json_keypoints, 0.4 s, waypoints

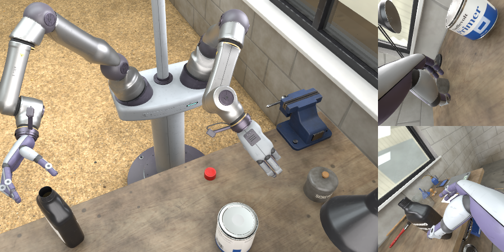R 524 -541 1046, 87 39 -31, 41 -91 0, 96, tips 16 -5 137, 28 107 138, 5 108 138, -17 108 134. L 668 119 1007, 9 53 -84, -99 -4 -13, 57, tips 17 -18 136, 26 -92 138, 6 -92 138, -11 -31 87. Camera 1166 -329 1881, -62 24 -75, 35 94 0
{"right": {"points": [420.0, -586.9, 1082.7, 500.8, -487.6, 1045.7, 547.8, -593.4, 1045.5], "thumb": [16.2, -4.7, 137.1], "index": [27.6, 107.3, 138.5], "middle": [5.5, 107.6, 138.0], "ring": [-16.9, 108.3, 133.5]}, "left": {"points": [657.0, 54.7, 1108.3, 629.5, 117.3, 1002.3, 706.3, 120.2, 1012.4], "thumb": [16.5, -17.8, 136.5], "index": [26.2, -91.9, 137.7], "middle": [5.5, -91.6, 137.5], "ring": [-10.9, -30.8, 87.3]}}

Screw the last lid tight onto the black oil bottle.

{"right": {"points": [420.0, -587.0, 1082.6, 500.6, -487.5, 1045.7, 547.8, -593.4, 1045.4], "thumb": [16.4, -5.1, 137.1], "index": [27.6, 107.5, 138.4], "middle": [5.5, 107.9, 138.0], "ring": [-16.5, 108.5, 133.6]}, "left": {"points": [608.2, -64.4, 1084.5, 556.3, -41.4, 971.9, 625.3, -6.7, 973.7], "thumb": [17.0, -14.5, 137.1], "index": [25.9, -88.2, 137.9], "middle": [5.5, -88.7, 138.2], "ring": [-10.9, -30.3, 88.5]}}
